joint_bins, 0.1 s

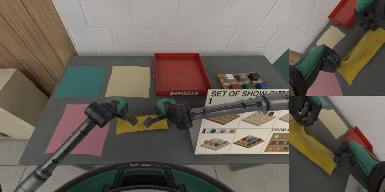R joints 72 44 -116 120 13 -61 93, 363 -75 63, 2 -1 -100, 97 26 2, 0, tips 16 43 122, 21 56 126, 4 53 124, -12 49 122, -28 51 109. L joints -6 27 -31 122 2 -67 27, 365 99 66, 1 1 -100, -97 25 -1, 0, tips 16 -43 122, 22 -56 125, 5 -55 124, -12 -51 122, -28 -53 110. Torso joints 392. Base. Head 0 54. Camera 79 0 620, 58 0 -82, 0 -100 0

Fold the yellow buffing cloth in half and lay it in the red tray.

126 125 129 121 129 132 127 0 128 128 128 128 128 128 128 128 128 128 128 128 128 128 128 131 126 127 121 130 130 126 0 128 128 128 128 128 128 128 128 128 128 128 128 128 128 128 128 128 128 128 128 128
